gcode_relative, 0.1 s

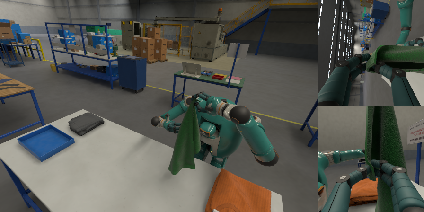R 407 -38 373, -7 97 23, 100 7 0, 0, tips 0 -5 142, 12 7 144, -12 8 144. L 445 25 599, -18 -97 -14, -4 15 -99, 0, tips 0 4 141, 12 -9 145, -12 -7 145. Base. Camera 1074 386 909, -64 -62 -45, -71 70 5

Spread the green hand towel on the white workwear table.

T1 G91 G1 X0.9 Y-3.3 Z1.6 A-2.0 B0.0 C-0.3 S0.0
T2 G91 G1 X0.5 Y2.8 Z-1.1 A0.8 B2.0 C1.2 S0.0
